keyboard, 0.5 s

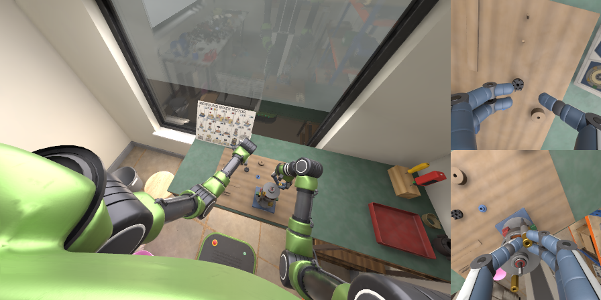R 281 740 299, 8 99 -8, 73 -11 -68, 4, tips 0 -12 144, 12 9 146, -12 9 146. L 121 838 505, 0 100 -3, 17 3 98, 35, tips 0 27 130, 12 -26 131, -12 -26 131. Base. Camera 947, 0 82 57, 100 0 0

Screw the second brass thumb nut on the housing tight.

R> d2 w1 e36 x4 thumb 0 2 -1 middle 0 -1 -1 L> x1
